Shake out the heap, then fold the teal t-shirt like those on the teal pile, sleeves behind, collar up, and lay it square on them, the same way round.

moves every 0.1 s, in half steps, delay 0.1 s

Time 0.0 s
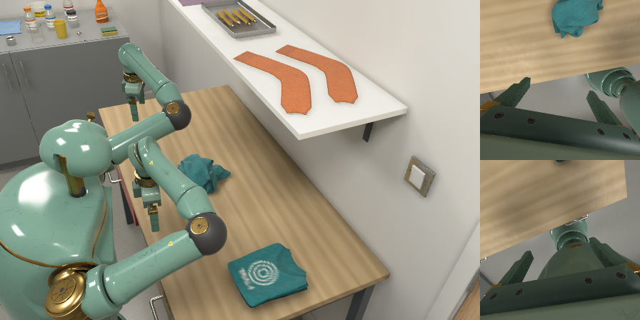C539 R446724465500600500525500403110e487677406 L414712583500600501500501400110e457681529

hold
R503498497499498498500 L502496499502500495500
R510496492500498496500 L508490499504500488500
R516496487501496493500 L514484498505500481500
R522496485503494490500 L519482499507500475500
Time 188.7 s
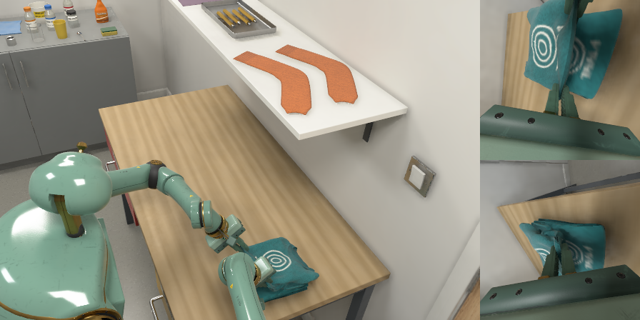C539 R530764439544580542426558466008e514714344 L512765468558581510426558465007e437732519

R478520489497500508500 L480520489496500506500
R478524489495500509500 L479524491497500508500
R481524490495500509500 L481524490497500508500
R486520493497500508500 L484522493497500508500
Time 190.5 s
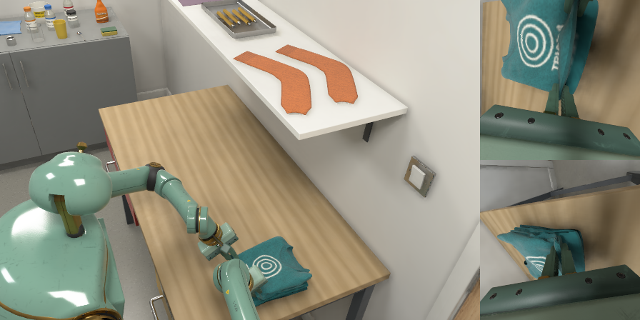C539 R522772435536585538421549463008e513716343 L505772464550586506421549463007e435735519

R488498496499500503500 L488498496499500503500
R487498495499500503500 L488500496499500503500
R490500496 L490500496499500503500
R492500497499500503500 L492498497
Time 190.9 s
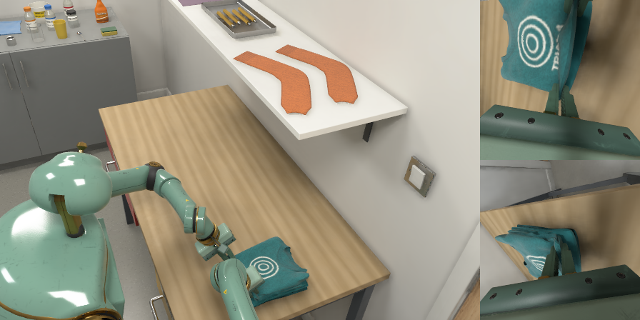C539 R520771435535586537421548463008e514716343 L502772463549587506420547463007e435735519

R495500498 L495498498
hold
L498500501
hold
R497500499499500503503 L497500499498500501504
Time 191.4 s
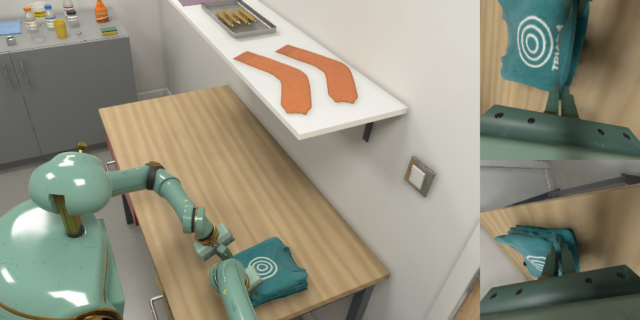C539 R519771435534586537420547463008e514716343 L502772463549587506420547463007e435734519

R495500498498500505500 L495500498497500503500
R490500496497500508510 L490500496497500508511
R490500496497500508500 L490500496497500510500
R490500496495500509511 L489500494497500508511
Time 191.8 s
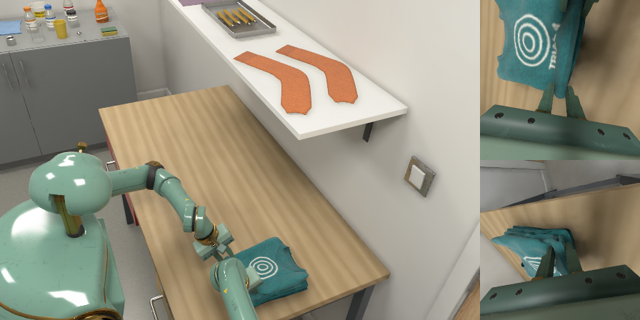C539 R518772434531588536418544462022e514716343 L500772463546589504419544462022e435734520

R490500496495500509500 L489500494495500509500
R490500496495500509511 L490500496495500509511
R489500494497500508500 L491500495495500509500
R489500494497500508511 L490500496497500508511
